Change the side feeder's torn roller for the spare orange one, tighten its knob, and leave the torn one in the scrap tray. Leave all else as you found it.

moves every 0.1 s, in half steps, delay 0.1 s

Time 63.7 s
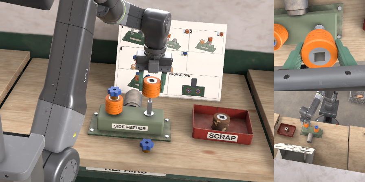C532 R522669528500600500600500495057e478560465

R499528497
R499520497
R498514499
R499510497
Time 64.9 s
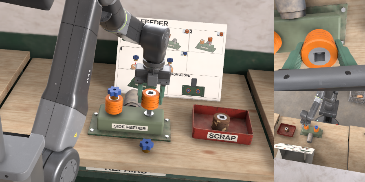C532 R522681529500600500600500495057e480564471

R499526497
R499516497
R499508497
hold
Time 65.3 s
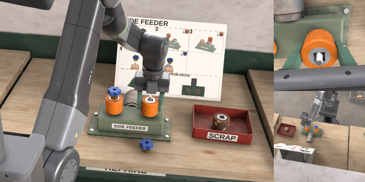C532 R522687528500600500600500495057e482566474

hold
R499498497500500500517
hold
hold
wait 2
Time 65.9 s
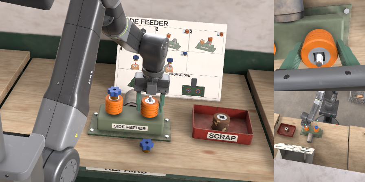C532 R522688528500600500600500495073e482566474

R498500499
hold
hold
hold
R499478497
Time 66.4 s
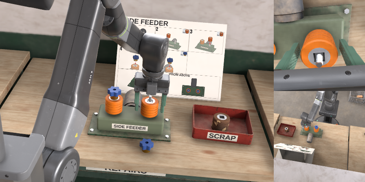C532 R522688528500600500600500495074e482566474

R499454497
R499424497
R498408493
R496416464
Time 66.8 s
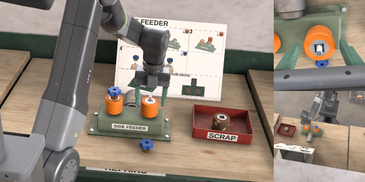C532 R522679528500600500600500495074e480563469

R495442430
R493492405
R494540397500502500500
R494572414
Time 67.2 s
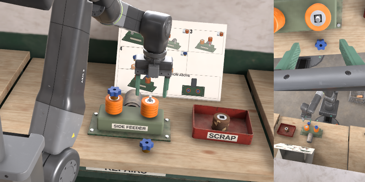C532 R522668515500600500600500495074e475556455

R494584436
R497582463
R498570482
R498550495
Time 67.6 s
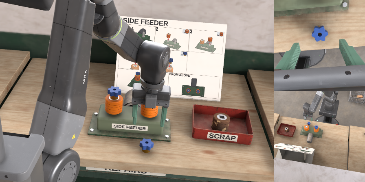C532 R521684501500600500600500494074e478557456

R499532497
R498516499
hold
hold
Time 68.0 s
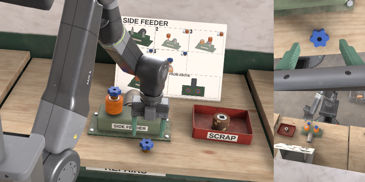C532 R521693500500600500600500494074e481560462

R499498497
R499502497
R499516497
R499534497
R499546497
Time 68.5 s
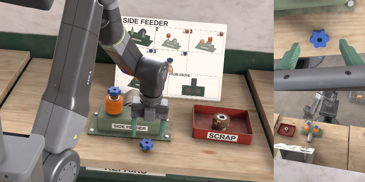C532 R521694500500600500600500494074e482560463

R499548497
R499540497
R499528497
R498514499
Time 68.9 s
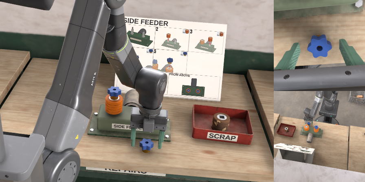C532 R521704500500600500600500494074e486565470

hold
hold
R499498497500500500460
R499498497500500500460
R500498500500500500460
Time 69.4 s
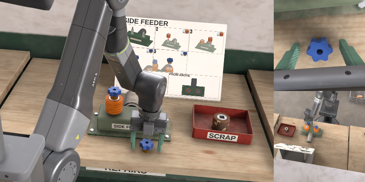C532 R521706500500600500600500494074e487566472

hold
hold
R499500497500500500460
R499500497500500500490
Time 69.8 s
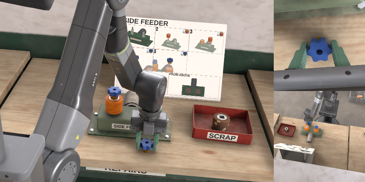C532 R521706500500600500600500494042e487566472

R499500497500500500490
R498500499501500498490
hold
hold
hold
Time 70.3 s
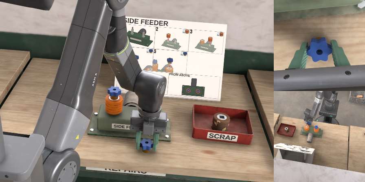C532 R521706500500600500600500494042e487566472

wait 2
R499480497
R499458497
R498436499500496500500
R500420500500484500500
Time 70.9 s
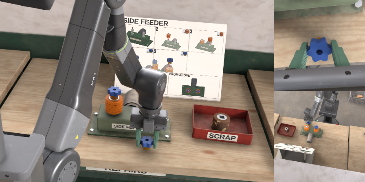C532 R521702500500600500600500494042e485564469

R499412504500458500500
R499414508500430500500
R501418515499412502500
R502422524499406502500
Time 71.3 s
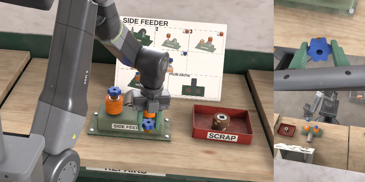C532 R521684501500600500597500525042e478557456

R500428539500400500500
R502436550500396500500
R503444561500394500500
R502452567500394500500
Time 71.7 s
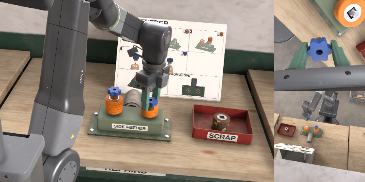C532 R521668509500600500554500584042e474555452

R503466572500394500500
R503484570502396501500
R504516553502400501500
R501542530500404500500
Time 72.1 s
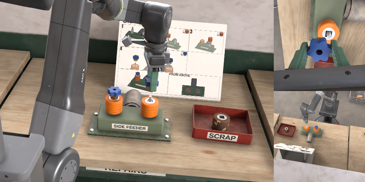C532 R522661524500600499477500597042e476557459

R499544513500410500500
R497530501502422501500
R499514497502452501500
hold
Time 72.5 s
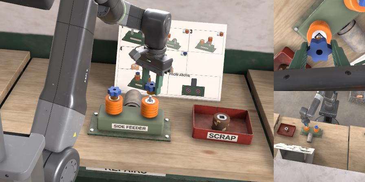C532 R522669529500600499422500562042e478560465

hold
hold
R497504497
R497512497
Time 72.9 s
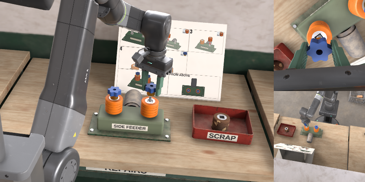C532 R523670529500600500417500557042e478561466

R497516497
R499516497
R499514497
R499512497
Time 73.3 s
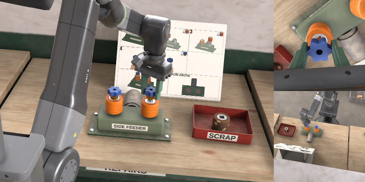C532 R522674529500600500418500557042e479561467

R499508497
hold
hold
R497502497500546500500
R497502497501592498500
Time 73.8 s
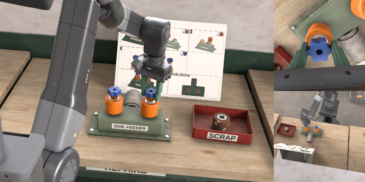C532 R522675529500600500418500557042e479562468

R497502497501610498500
R497502497500614500500
R499502497500614500500
R499502497500614500500
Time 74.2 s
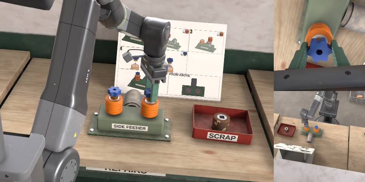C532 R522675529500600500478500598042e479562468

R498502499500614500500
R498502499500614500500
R498502499500612500500
R498502499500612500500
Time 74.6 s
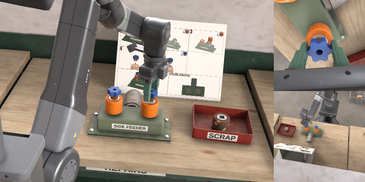C532 R522675529500600500559500581042e479562468

R498502499500614500500
R498502499498614499500
R499502497498614499500
R499502497500614500500
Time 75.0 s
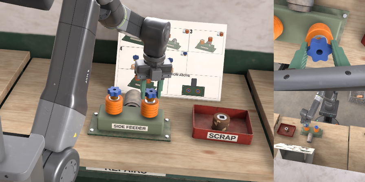C532 R522675529500600500599500510042e479562468

R499502497500614500500
R499502497500612500500
R499502497500612500500
R499502497500614500500
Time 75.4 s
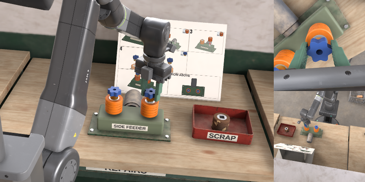C532 R522675529500600500574500433042e479562468

R499502497500614500500
R499500497500614500500
R499500497500614500500
R499500497500612500500
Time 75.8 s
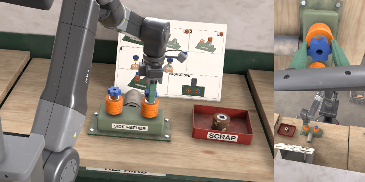C532 R522675529500600500498500400042e479562468

R499500497500612500500
R499498497500612500500
R499498497500612500500
R500498496500612500500
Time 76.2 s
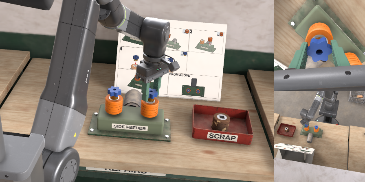C532 R522675529500600500424500435042e479562468

R499498497500612500500
R499498497500604500500
R499498497500566500500
hold
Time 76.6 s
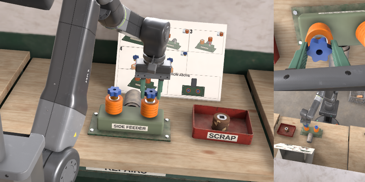C532 R522675529500600500401500511042e479562468

hold
R499498497500500500500
R499498497500500500514
R499498497500500500509
hold
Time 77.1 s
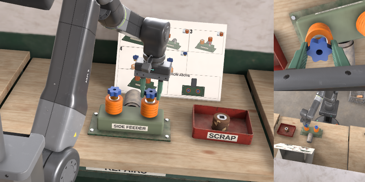C532 R522675529500600500402500521042e479562468

hold
hold
hold
R499498497500492500500
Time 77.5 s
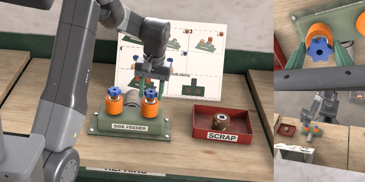C532 R522675528500600500402500521051e479562468

R499498497500450500500
R499498497500406500500
R499500497500386500500
R498500499500382500500
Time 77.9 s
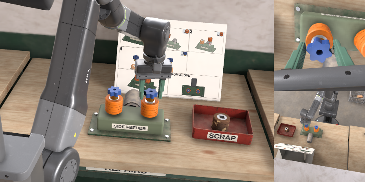C532 R523675528500600500403500474051e479562468

R498498499500380500500
R499498497500380500500
R499498497500382500500
R499500497500382500500
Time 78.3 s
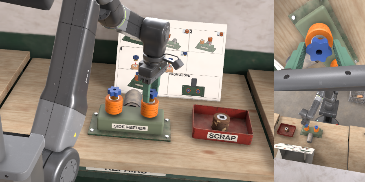C532 R522675528500600500460500408051e479562468

R499500497500382500500
R499498497499382502500
R498498499499380502500
R498498499500380500500
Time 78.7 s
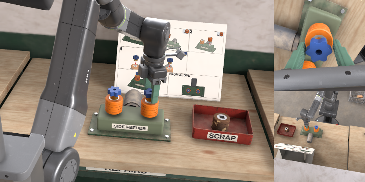C532 R522675528500600500546500411051e479562468

R499498497500382500500
R499498497500382500500
R499500497500382500500
R498500499500382500500
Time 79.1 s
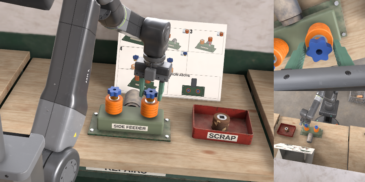C532 R522675528500600500598500480051e479562468

R498498499500380500500
R499498497500380500500
R499498497500382500500
R499500497500382500500
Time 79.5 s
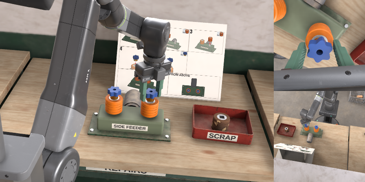C532 R522676528500600500576500564051e479562468

R499500497500380500500
R499498497500390500460
R498498499500432500460
R498498499502476501460
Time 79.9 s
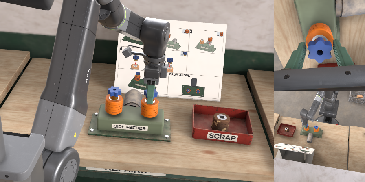C532 R522676528500600499505501600051e479562468

hold
R499498497500500500460
R499498497500500500490
R499498497500508500490
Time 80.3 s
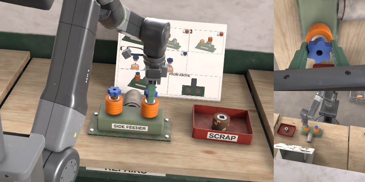C532 R522676529500600500500500600041e479562468

R499498497500550500490
R499498497500594500500
R499498497500614500500
R499498497500618500500
